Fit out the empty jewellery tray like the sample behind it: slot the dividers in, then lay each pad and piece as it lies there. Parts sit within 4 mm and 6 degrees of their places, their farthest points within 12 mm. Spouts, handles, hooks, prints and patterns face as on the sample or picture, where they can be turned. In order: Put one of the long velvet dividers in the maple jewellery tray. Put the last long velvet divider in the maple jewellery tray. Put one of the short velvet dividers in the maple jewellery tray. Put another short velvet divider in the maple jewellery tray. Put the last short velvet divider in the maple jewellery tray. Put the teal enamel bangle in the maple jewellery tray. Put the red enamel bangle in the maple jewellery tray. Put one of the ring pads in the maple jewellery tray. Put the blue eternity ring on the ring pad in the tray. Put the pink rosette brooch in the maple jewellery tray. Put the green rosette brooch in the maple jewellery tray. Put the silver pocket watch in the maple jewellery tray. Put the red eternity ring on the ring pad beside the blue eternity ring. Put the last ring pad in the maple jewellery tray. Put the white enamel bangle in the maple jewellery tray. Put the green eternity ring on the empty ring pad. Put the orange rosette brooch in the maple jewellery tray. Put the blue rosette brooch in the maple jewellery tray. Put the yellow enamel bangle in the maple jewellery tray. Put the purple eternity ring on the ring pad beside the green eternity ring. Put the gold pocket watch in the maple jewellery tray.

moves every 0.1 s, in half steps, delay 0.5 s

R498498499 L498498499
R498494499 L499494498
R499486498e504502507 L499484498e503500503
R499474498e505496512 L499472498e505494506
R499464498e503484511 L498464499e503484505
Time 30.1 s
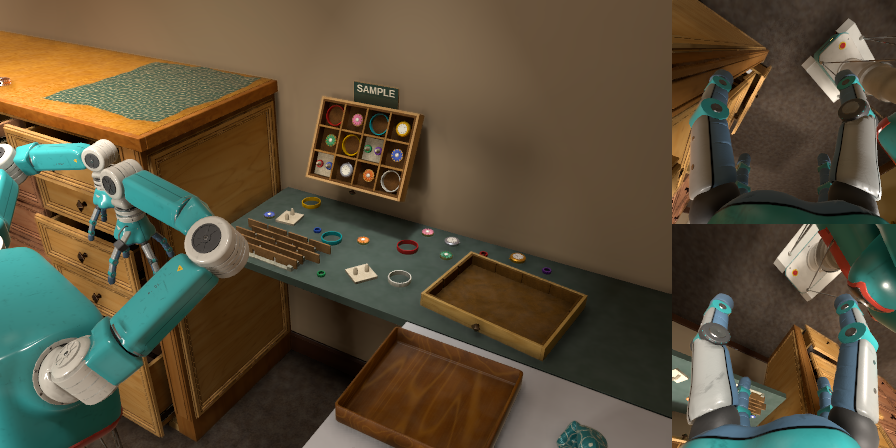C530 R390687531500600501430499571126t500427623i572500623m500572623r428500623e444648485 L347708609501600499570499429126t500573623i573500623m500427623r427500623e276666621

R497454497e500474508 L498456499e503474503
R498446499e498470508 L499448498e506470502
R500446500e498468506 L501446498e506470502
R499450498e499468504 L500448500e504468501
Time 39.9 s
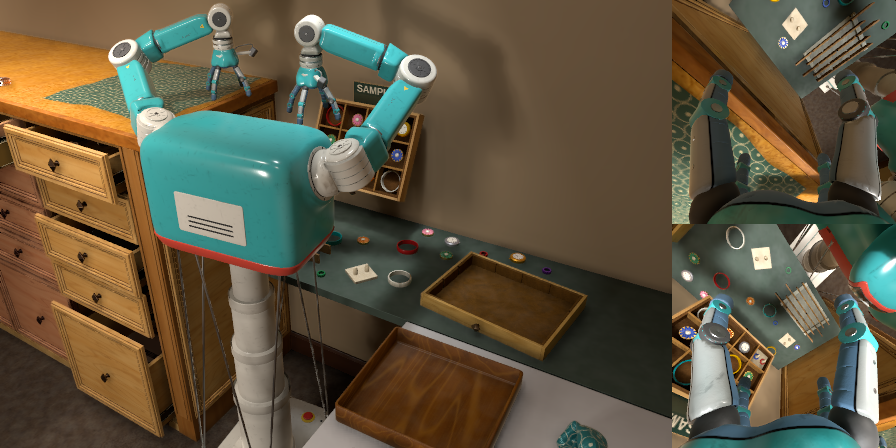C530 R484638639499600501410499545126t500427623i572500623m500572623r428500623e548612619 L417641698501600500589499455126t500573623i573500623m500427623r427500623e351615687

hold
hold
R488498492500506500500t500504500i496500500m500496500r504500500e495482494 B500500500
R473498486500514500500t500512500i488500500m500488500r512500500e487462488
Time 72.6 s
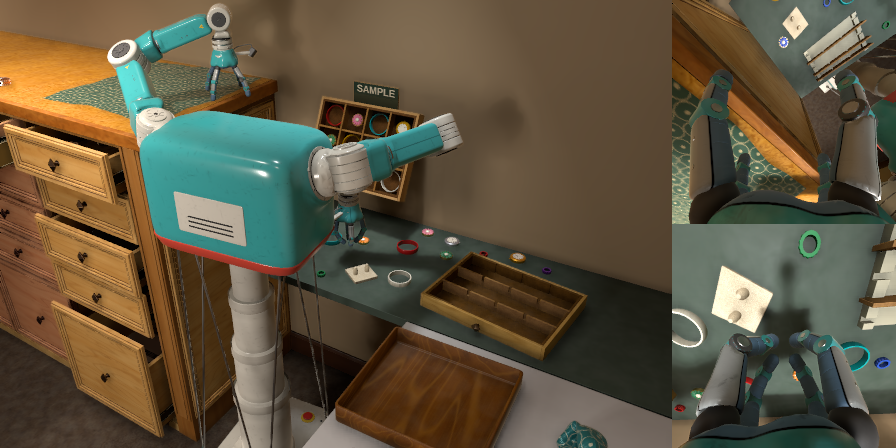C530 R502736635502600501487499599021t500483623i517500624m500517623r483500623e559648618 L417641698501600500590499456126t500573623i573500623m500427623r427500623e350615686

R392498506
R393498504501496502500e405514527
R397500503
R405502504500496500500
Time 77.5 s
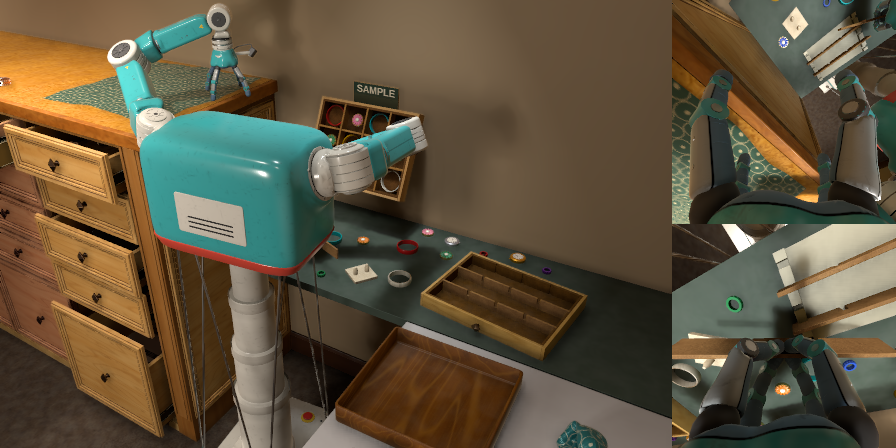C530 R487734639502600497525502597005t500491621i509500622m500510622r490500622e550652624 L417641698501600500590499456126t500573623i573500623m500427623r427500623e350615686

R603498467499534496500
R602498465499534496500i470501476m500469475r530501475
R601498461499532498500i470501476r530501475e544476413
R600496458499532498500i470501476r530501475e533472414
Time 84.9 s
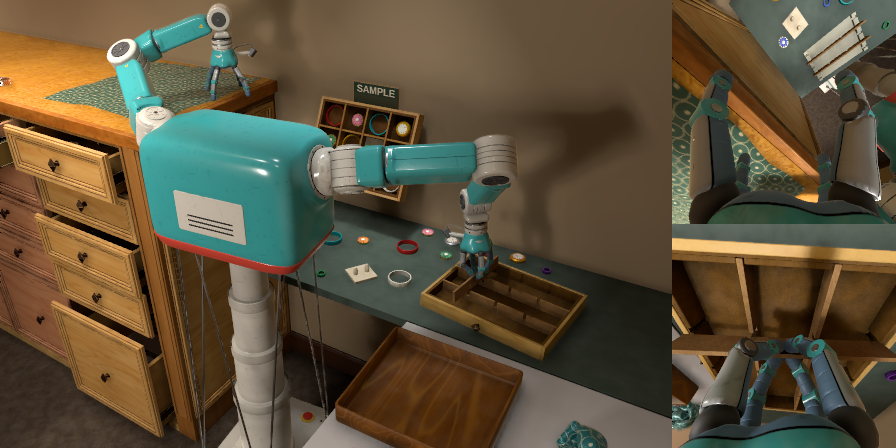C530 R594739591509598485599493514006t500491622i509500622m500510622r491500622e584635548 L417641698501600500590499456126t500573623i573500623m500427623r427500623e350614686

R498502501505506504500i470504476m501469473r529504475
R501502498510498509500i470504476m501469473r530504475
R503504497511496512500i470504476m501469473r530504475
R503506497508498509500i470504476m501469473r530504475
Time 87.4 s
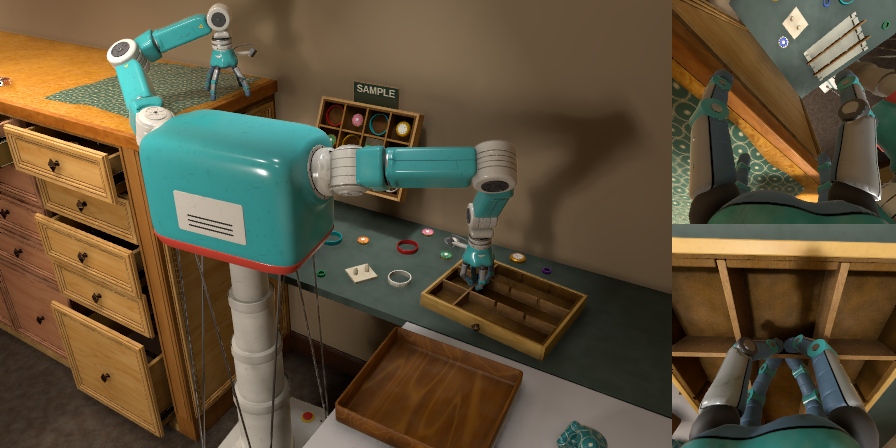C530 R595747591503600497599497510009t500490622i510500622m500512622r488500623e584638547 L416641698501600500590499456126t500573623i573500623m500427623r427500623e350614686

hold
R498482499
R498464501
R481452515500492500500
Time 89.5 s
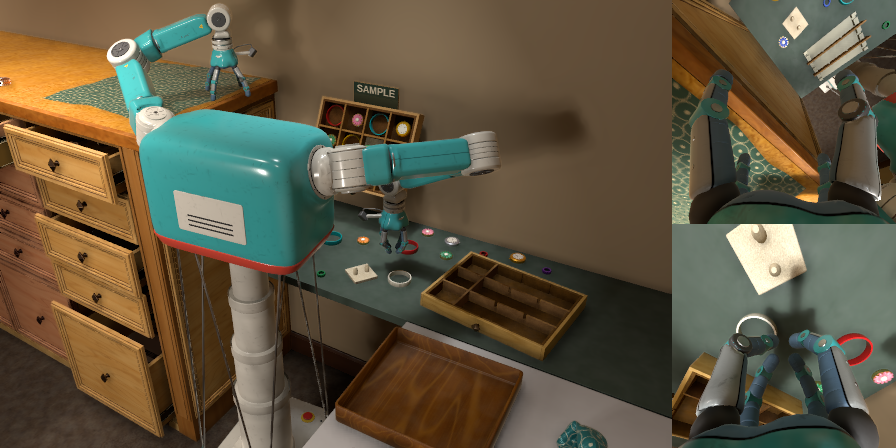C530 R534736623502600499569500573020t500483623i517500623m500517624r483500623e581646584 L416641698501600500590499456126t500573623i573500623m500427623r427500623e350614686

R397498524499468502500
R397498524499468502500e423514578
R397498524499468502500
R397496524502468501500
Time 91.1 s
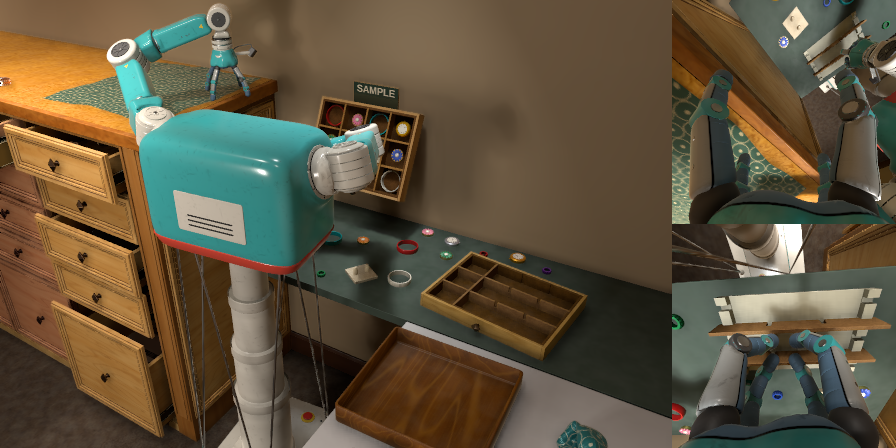C530 R448737647500600500482500598020t500483623i517500623m500517624r483500623e515661636 L416641698501600500590499456126t500573623i573500623m500427623r427500623e350614686

hold
hold
hold
R499514498
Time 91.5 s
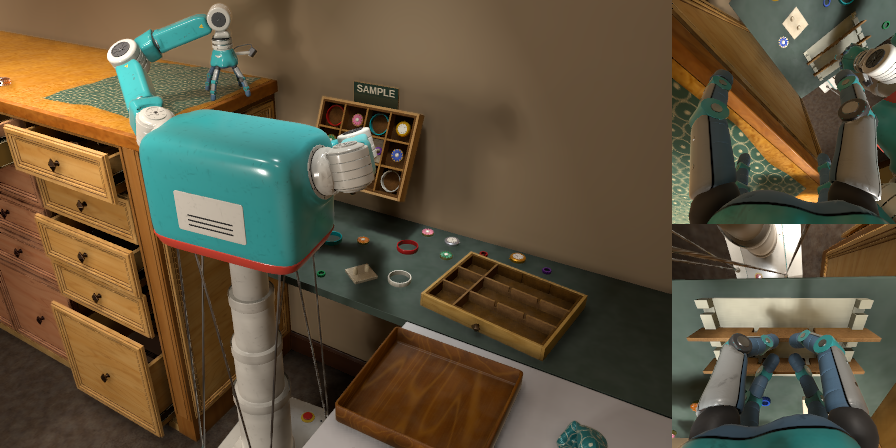C530 R446740648500600500480500598020t500483623i517500623m500517624r483500623e513663636 L416641698501600500590499456126t500573623i573500623m500427623r427500623e350614686

R499530498
R499534498
R501528498
R500514500
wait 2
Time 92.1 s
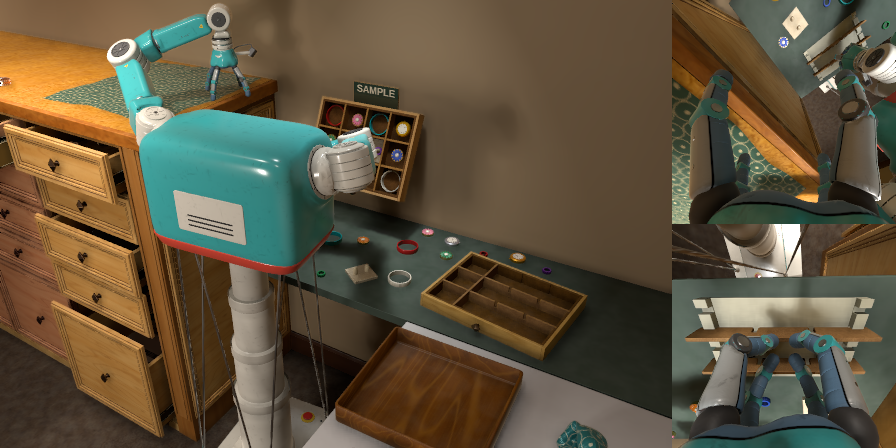C530 R446743648500600500480500598020t500483623i517500623m500517624r483500623e512665635 L416641698501600500590499456126t500573623i573500623m500427623r427500623e350614686

hold
Rt500504501i495500500m500494500r504500501
hold
Rt500505500i494500500m500494499r505500500
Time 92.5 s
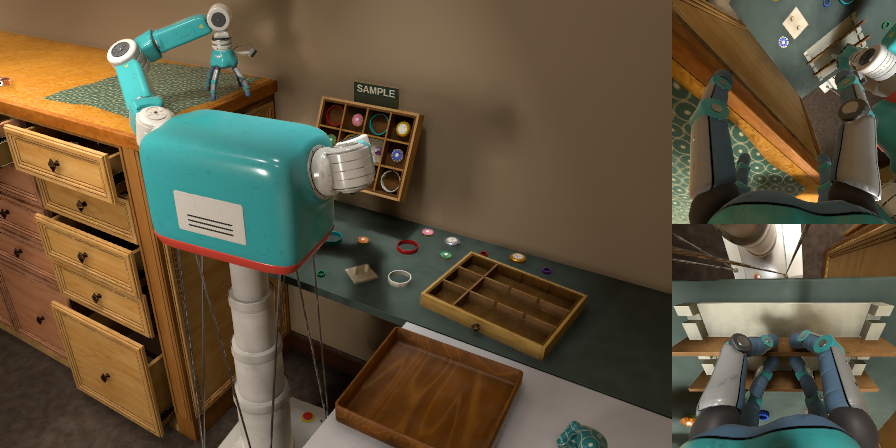C530 R446748648500600500480500598020t500483623i517500623m500517624r483500623e512668634 L416641698501600500590499456126t500573623i573500623m500427623r427500623e350614686

Rt500506499i494500499m500493499r506500499
Rt500506499i496500499m500498499r506500499
Rt500501499i498500499m500498499r502500499
Rt500509495i485500492m500485491r514500492
Rt500518488i474500482m500473481r525500482
R499498498t500523483i467500473m500467473r532500474
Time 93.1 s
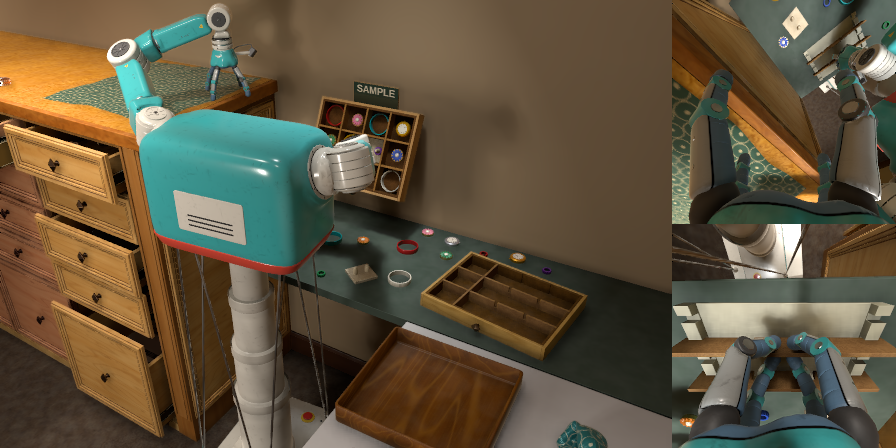C530 R446748648500600500480500598011t500487624i513500624m500512624r487500624e512667634 L416641698501600500590499456126t500573623i573500623m500427623r427500623e350614686

Rt500522484i469500474r530500475
Rt500521485r530500476
hold
hold
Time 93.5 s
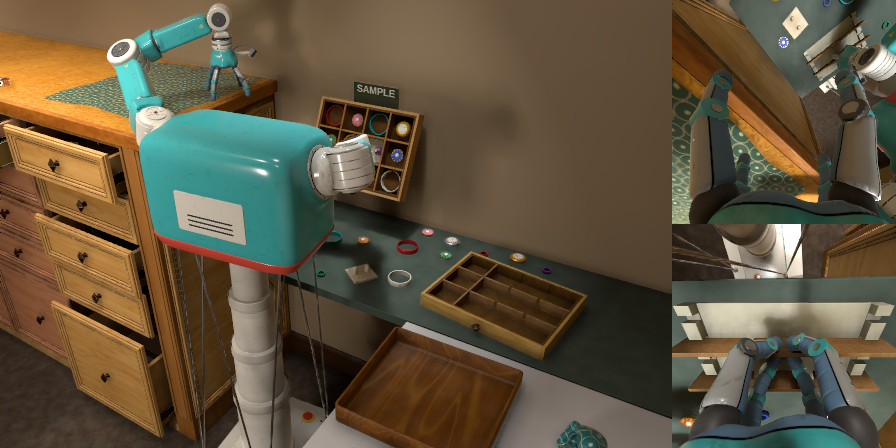C530 R446748648500600500480500598007t500489623i510500623m500510623r490500623e512667634 L416641698501600500590499456126t500573623i573500623m500427623r427500623e350614686

R501478498
R502456499
R517442499500504500500e527462508
R537438496498510499500e546456505
R567452492498518499500
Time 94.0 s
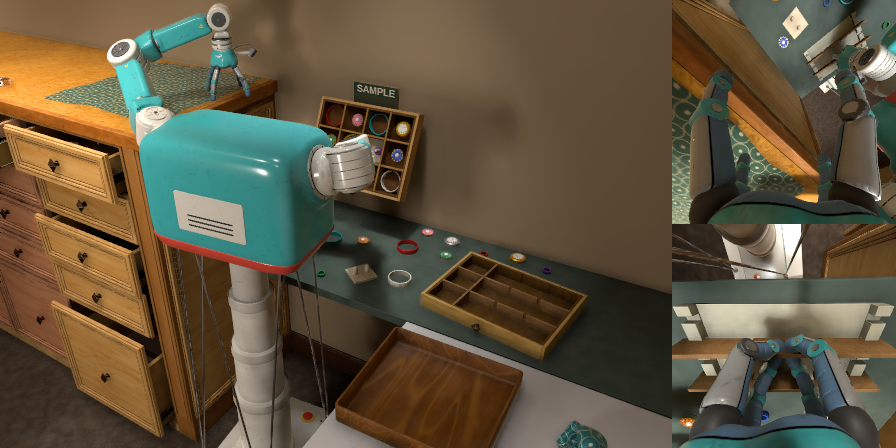C530 R446748648500600500480500598005t500491622i510500623m500509622r490500622e512668634 L416641698501600500590499456126t500573623i573500623m500427623r427500623e350614686

R591476487498524499500
R604490485499528498500
R605496483499528498500
R603498482499528498500
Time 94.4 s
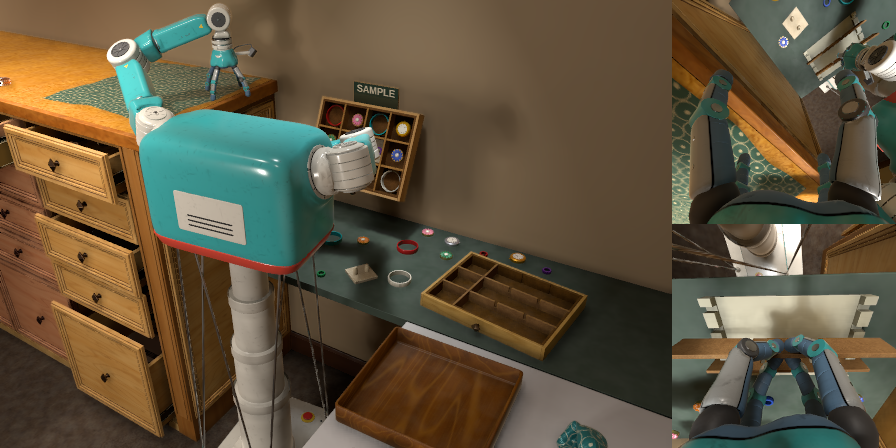C530 R450737648500600500484500599005t500491622i510500623m500509622r490500622e517660636 L416641698501600500590499456126t500573623i573500623m500427623r427500623e350614686

R602498480497528497500e588482457
R602498478499528498500
R601498475499528498500
R602498471499528498500
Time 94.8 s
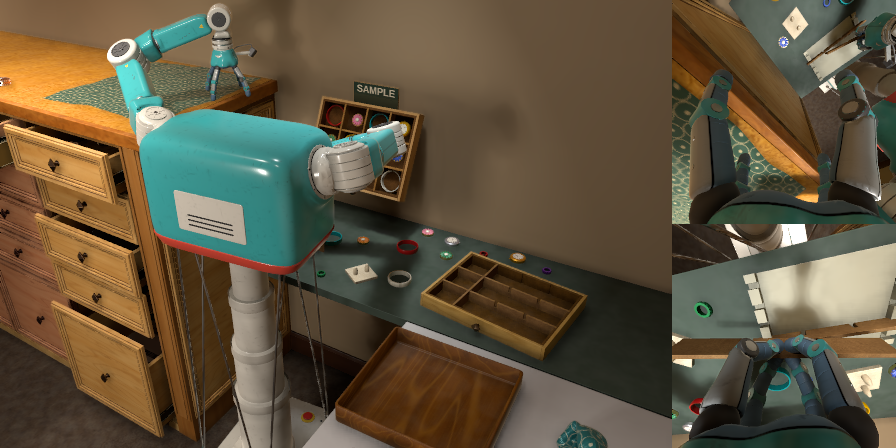C530 R472734645501600499504501600005t500491622i510500623m500509622r490500622e538657630 L417641698501600500590499456126t500573623i573500623m500427623r427500623e350614686

R601498469499528498500
R601498469499528498500
R599498468499528498500e560476424
R598498464499528498500e552474421
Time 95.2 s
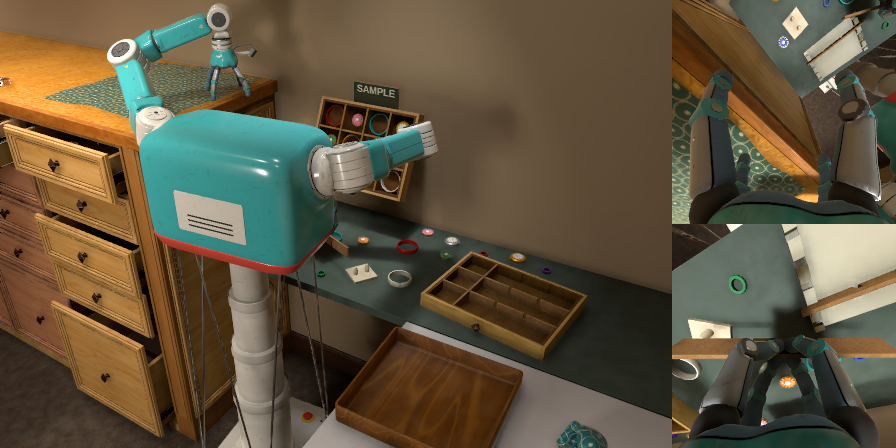C530 R495734640502600497525502597005t500491622i510500623m500509622r490500622e557654619 L416641698501600500590499456126t500573623i573500623m500427623r427500623e350614686

R597498461499530496500e547476418
R597498459499530496500e542478412
R595498459499528498500e533476416
R594498456499528498500
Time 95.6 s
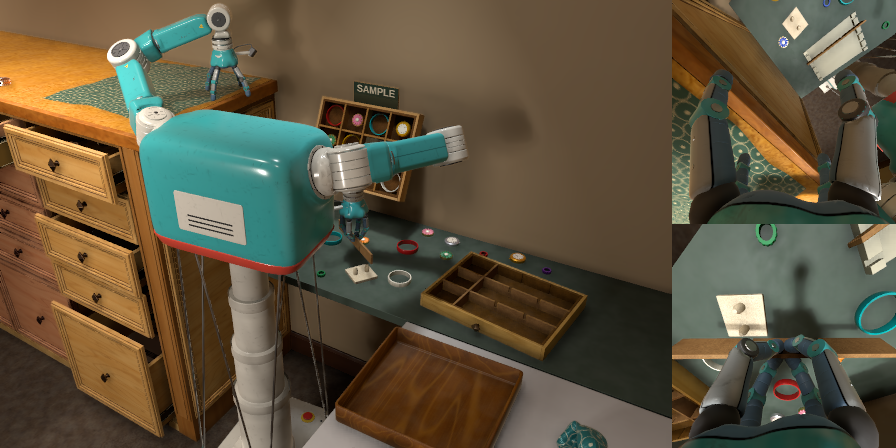C530 R517734633502600496545502589005t500491622i510500623m500509622r490500622e572650602 L417641698501600500590499456126t500573623i573500623m500427623r427500623e350614686

R594498455499528496500
R593498452499528496500
R592498450499528498500
R592498448499528496500
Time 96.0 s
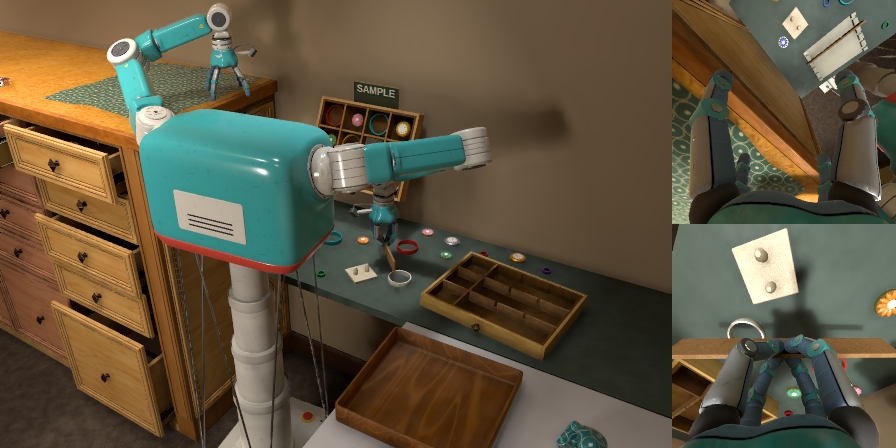C530 R538734624504600495564502577005t500491622i510500623m500509622r490500622e581644584 L417641698501600500590499456126t500573623i573500623m500427623r427500623e350614686

R590498447501528496500
R587498444501530496500
R588498442499528496500
R586498440499528496500
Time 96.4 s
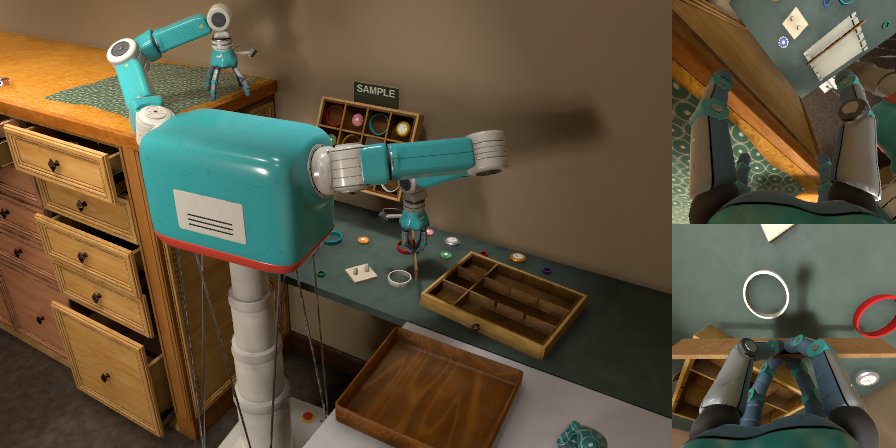C530 R559734613505600493579501562005t500491622i510500623m500509622r490500622e585639565 L417641698501600500590499456126t500573623i573500623m500427623r427500623e350614686

R586498440501528496500t500520486i469501474r529501476
R585498437501528496500i469501474r529501476
R583498437499528496500i469501474r529501476
R576498439499526496500i469501474r529501476
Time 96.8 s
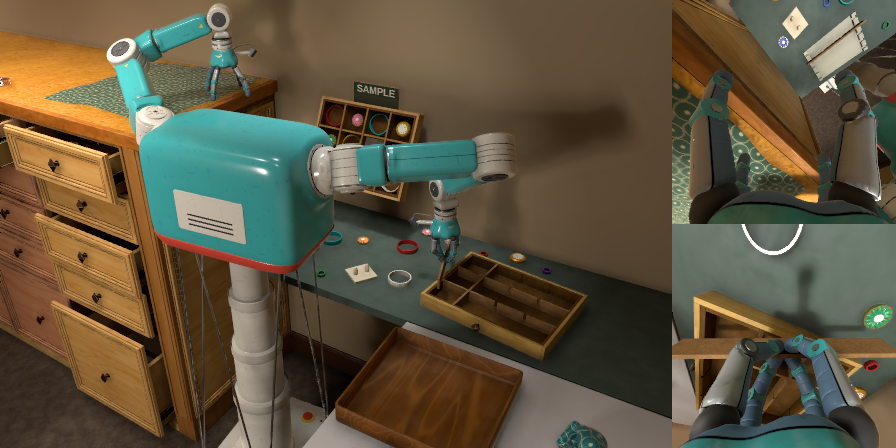C530 R579734601506599492590498543005t500491622i510500623m500509622r490500622e584635550 L416641698501600500590499456126t500573623i573500623m500427623r427500623e350614686

R566500444501522496500i469501474r529501476
R550504456501516498500i469501474r529501476
R534506468499512498500i469501474r529501476
R517504484i469501474m501468474r529501476
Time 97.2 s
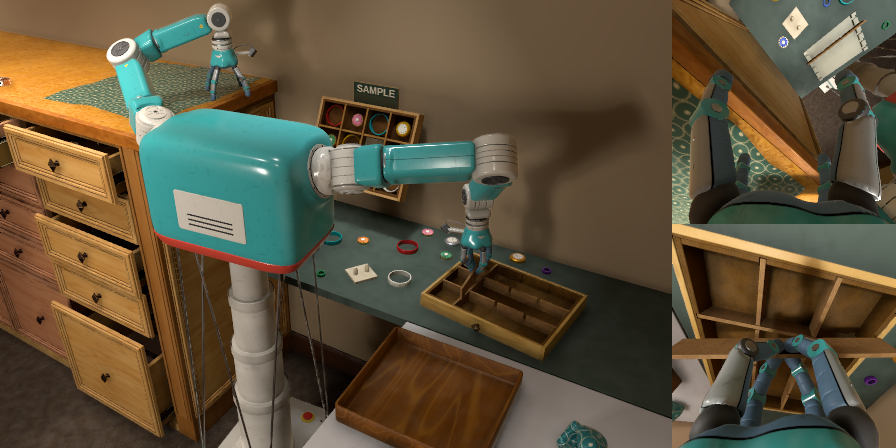C530 R598734587507599491597496523005t500491622i510500623m500509622r490500622e582632541 L416641698501600500590499456126t500573623i573500623m500427623r427500623e350614686

Ri469501474m501468474r529502476
R498498499i469501474m501468474r529502476
R498498499i469502474m501469474r529502476
Ri469502474m501469474r529502476
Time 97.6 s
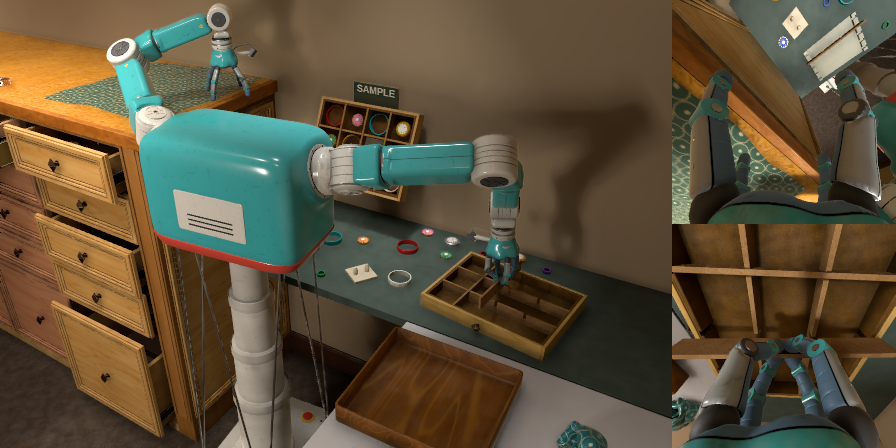C530 R609735577507599490599494510005t500491622i510500623m500509622r490500622e581631538 L417641698501600500590499456126t500573623i573500623m500427623r427500623e350614686

Ri469502474m501469474r529502476
Ri469502474r529502476
Ri469502474r529502476
Ri469502474m501468473r529502476
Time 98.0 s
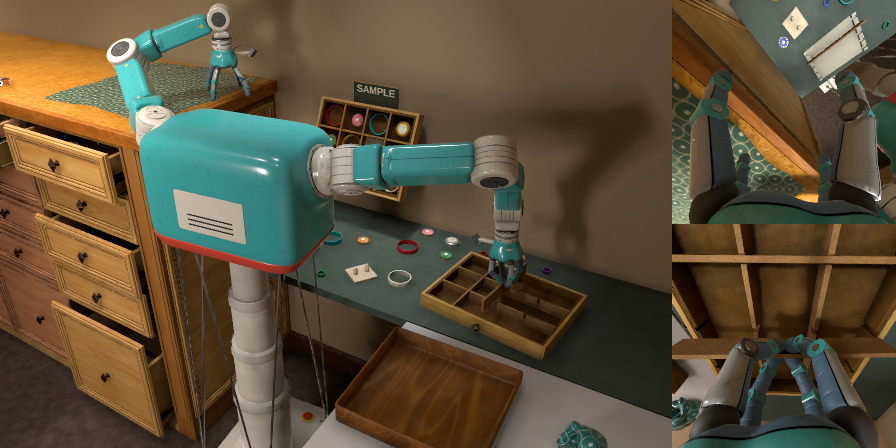C530 R610736577508599489599493509005t500491622i510500623m500509622r491500622e581632538 L416641698501600500590499456126t500573623i573500623m500427623r427500623e350614686

Ri469502474m501468473r529502476
R500498500i469502474m501469474r529502476
R500502500499500498500i469502474m501469474r529502476
R500508500497500497500i469502474m501469474r529502476
R500510500497500497500i469502474m501468473r529502476e504504516
R500508500496500499500i469502474m501468473r529502476
R499506502498500501500i469502474m501469474r529502476
R498504501498498501500i469502474m501469474r529502476
R498502501500496500500i469502474m501469474r529502477
R499502502i469502474m501468474r529502477
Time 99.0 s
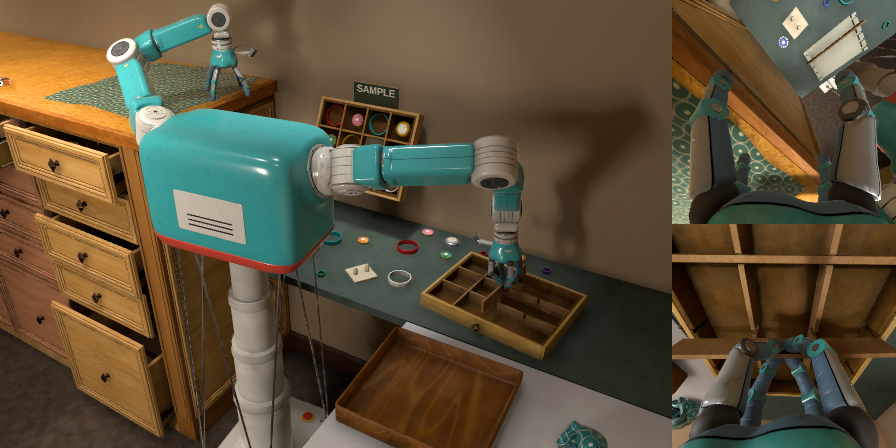C530 R610738577509599488599492509005t500491622i510500623m500509622r490500622e582632540 L416641698501600500590499456126t500573623i573500623m500427623r427500623e350614686

R504504501503502497500i469502474m501468474r529502477
R502508501507502496500i469502474m501468474r529502477
R499508502508500494500i469502474m501469473r529502476
R496508505506504495500i469502474m501468473r529502476
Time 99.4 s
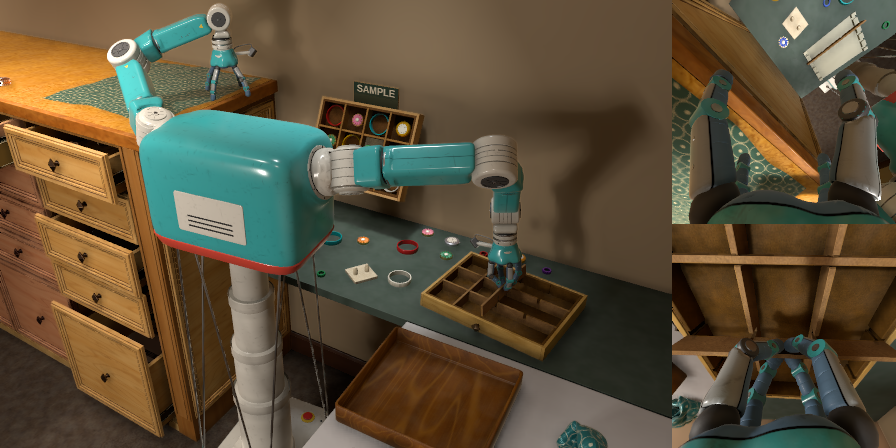C530 R610739578509599487599492511005t500491622i510500622m500509622r491500622e582633541 L417641698501600500590499456126t500573623i573500623m500427623r427500623e350614686

R496506505504506501500i469502474m501468473r529502476
R500506500508502507500i469502474m501468474r529502477
R503504497511498512500i469502474m501469473r530502476
R503506497509498511500i469502474m501468473r530502476
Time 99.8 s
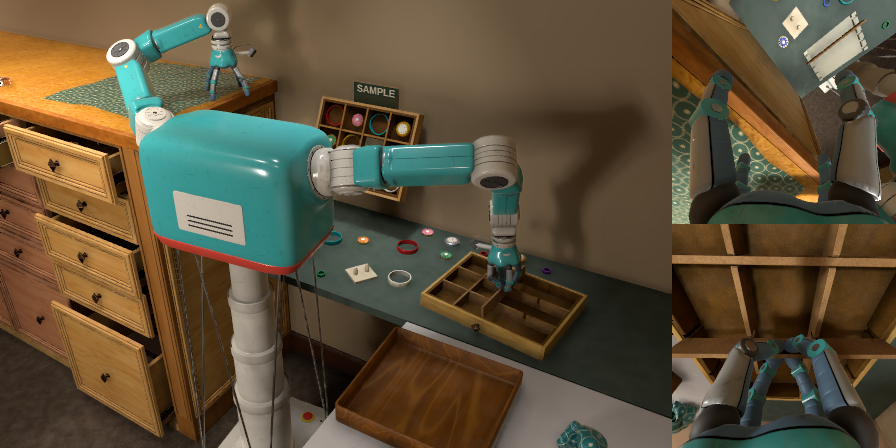C530 R610740577512599490599489510005t500491622i510500622m500509622r490500622e582633540 L416641698501600500590499456126t500573623i573500623m500427623r427500623e350614686

R502510499506500508500i469502474m501468473r529502476
R500512500505502506500i469502474m501468473r529502476
R500512500i469502474m501468473r529502476
R502512501501500502500i469502474m501468473r529502476
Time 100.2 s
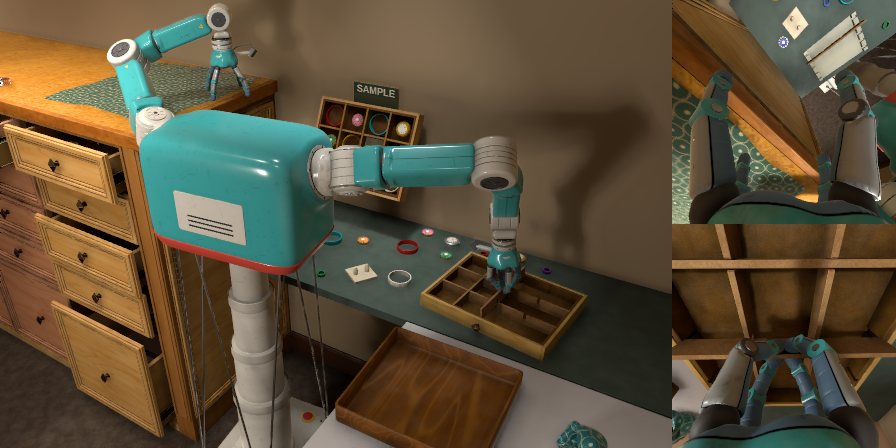C530 R610741577508600495599492508005t500491622i510500622m500509622r490500622e582634540 L416641698501600500590499456126t500573623i573500623m500427623r427500623e350614686

R500512500501500502500i469502474m501468473r529502476
R499510502i469502474m501468473r529503476
R499512502i469502474m501468473r529503476
R499512502i469502474m501468473r529503476
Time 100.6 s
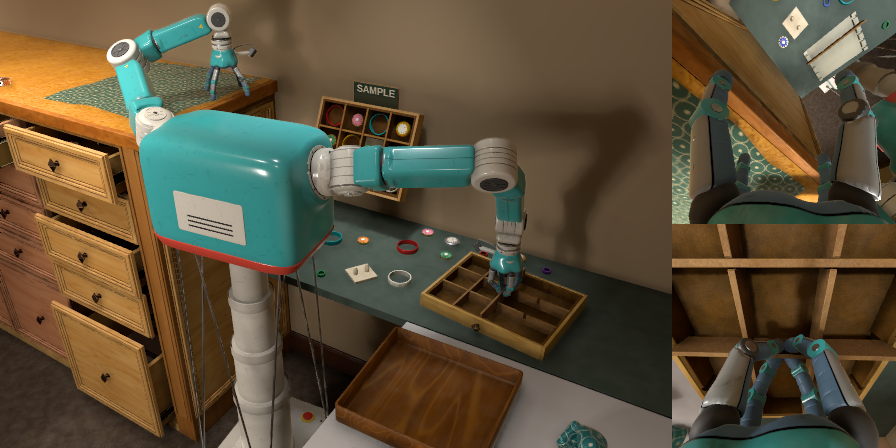C530 R610744577504600498600496508005t500491622i510500622m500509622r490500622e582635540 L416641698501600500590499456126t500573623i573500623m500427623r427500623e350614686

R499510502i469502474m501468473r529503476
R499506502i469503474m501468474r529503477
Ri469503474m501468474r529503477
Rt500519487i469503474m501468474r529503477
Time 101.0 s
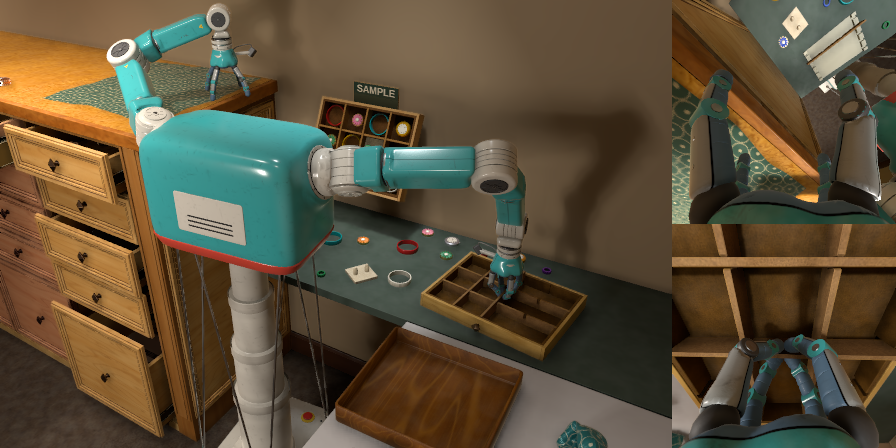C530 R610746577503600499600497508005t500491622i510500622m500509622r490500622e582636541 L416641698501600500590499456126t500573623i573500623m500427623r427500623e350614686

Ri469503474m501468473r529503477
Rt500512493i479502486m501479486r519502488
Rt500502499i496500498m500496498r504500498
R500500500t500499500i501500500m500501500r499500500
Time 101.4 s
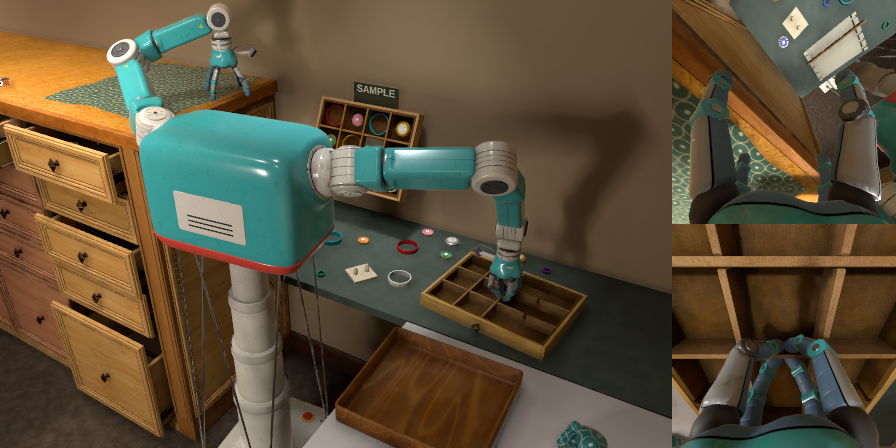C530 R610747577503600499600497508005t500491622i510500622m500509622r490500622e583637541 L416641698501600500590499456126t500573623i573500623m500427623r427500623e350614686

Rt500498500i503500500m500502500r498500500
Rt500497500i503500500m500503500r497500500
Rt500497500i504500500m500504500r497500500
Rt500497500r497500500
R498498499
Ri502500500m500502500
R498492499t500499500r499500500
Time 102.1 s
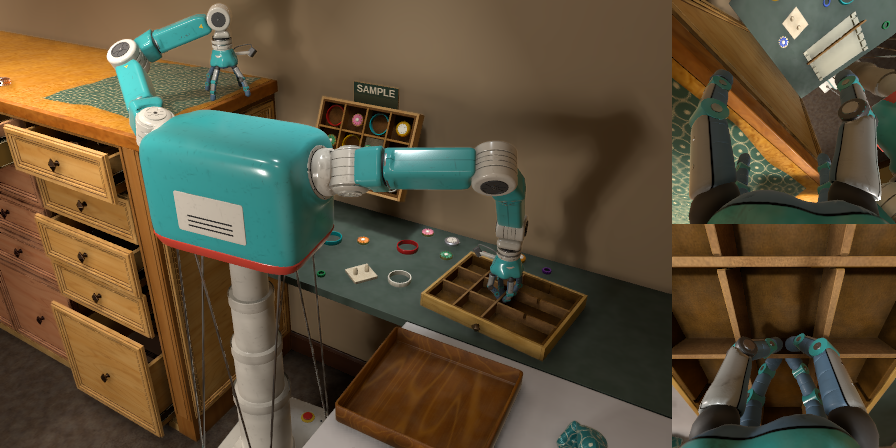C530 R610747577503600499600497508011t500488623i512500623m500512623r488500622e583637542 L416641698501600500590499456126t500573623i573500623m500427623r427500623e350614686

R500476500t500499500r499500500
R493458504501498498500m500501500
R469448520500490500500
R447450539500482500500t500499500i501500500r499500500
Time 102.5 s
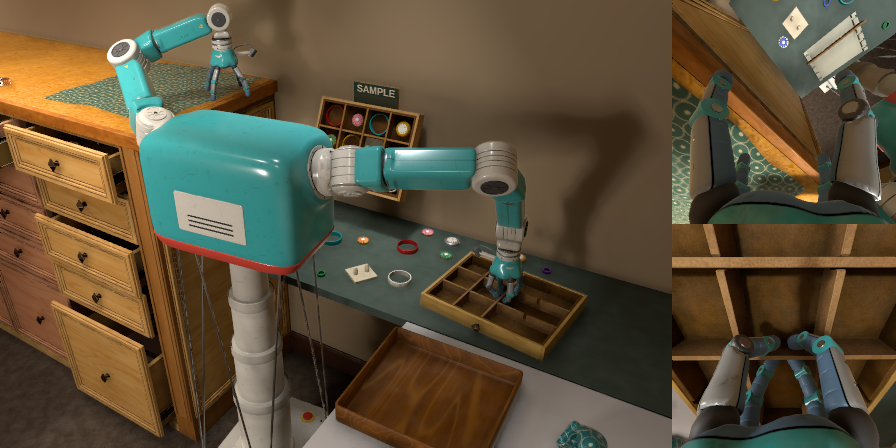C530 R610748577503600499600497508017t500485623i515500623m500515623r485500622e583637542 L416641698501600500590499456126t500573623i573500623m500427623r427500623e350614686

R429466552500476500500
R416484559499472502500
R411494564499470502500
R409496561499470502500e511510541
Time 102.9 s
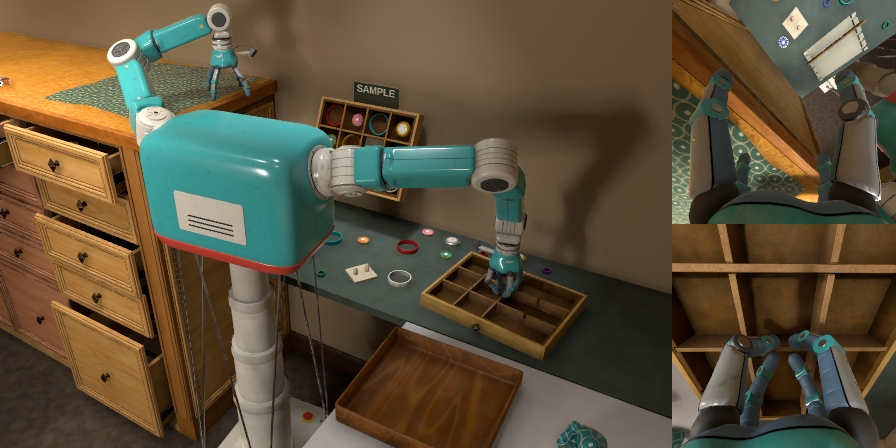C530 R607740579504600499599497511019t500484623i516500623m500516623r484500623e581633538 L417641698501600500590499456126t500573623i573500623m500427623r427500623e350614686

R408496559499470502500e512512553
R408498559499470502500e512518553
R407498556499470502500e510524559
R407498554500470500500e508524567
